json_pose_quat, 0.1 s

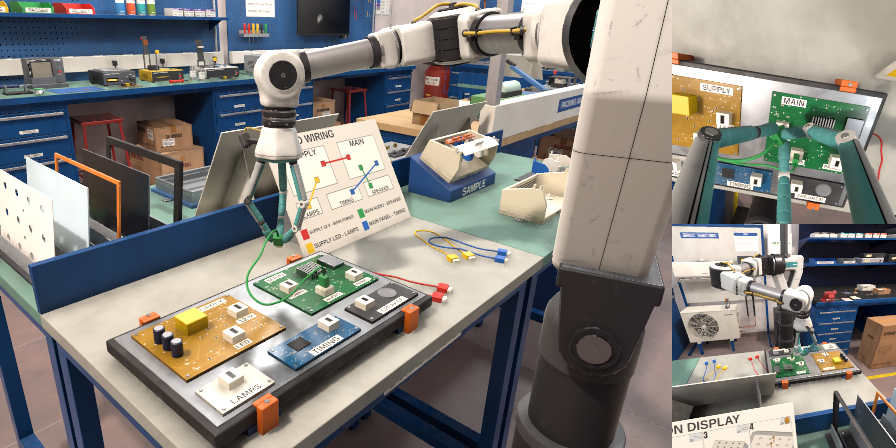R 528 -196 996, -2 7 -100, -62 -78 -4, 8, tips 0 -14 198, 2 1 195, -12 7 199. Base. Camera 58 574 1377, 39 -85 -37, -91 -42 2
{"arm": {"position": [0.528, -0.196, 0.996], "rotation": [0.030, -0.943, 0.329, 0.022], "gripper": 0.008, "thumb": [0.000, -0.014, 0.198], "index": [0.002, 0.001, 0.195], "middle": [-0.012, 0.007, 0.199]}, "base": [0.000, 0.000, 0.000]}

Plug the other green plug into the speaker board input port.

{"arm": {"position": [0.474, -0.196, 0.997], "rotation": [0.085, -0.907, 0.409, 0.059], "gripper": 0.013, "thumb": [-0.001, 0.007, 0.190], "index": [-0.011, -0.006, 0.189], "middle": [0.013, -0.017, 0.185]}}
